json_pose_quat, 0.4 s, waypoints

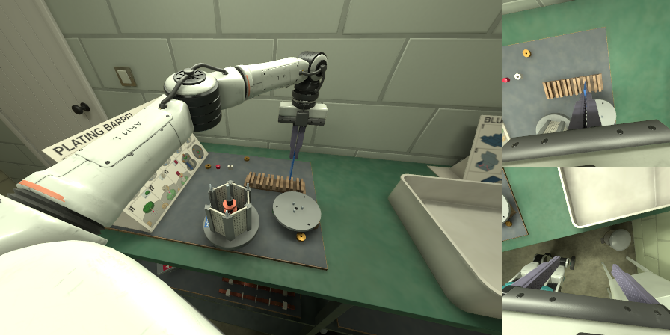R 384 -349 289, 0 0 -100, 0 -100 0, 128. L 626 177 172, 0 0 -100, 35 -94 0, 3. Head 32 38. Camera 143 46 489, 67 42 -62, 53 -85 0
{"right": {"position": [0.384, -0.349, 0.289], "rotation": [0.001, -1.000, 0.000, 0.000], "gripper": 0.128}, "left": {"position": [0.626, 0.177, 0.172], "rotation": [0.001, 0.984, 0.178, 0.001], "gripper": 0.003}, "head": [0.562, 0.663]}

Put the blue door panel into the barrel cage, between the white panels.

{"right": {"position": [0.384, -0.348, 0.289], "rotation": [0.000, -1.000, 0.001, 0.000]}, "left": {"position": [0.523, 0.280, 0.242], "rotation": [0.000, 0.973, 0.231, 0.001], "gripper": 0.000}}
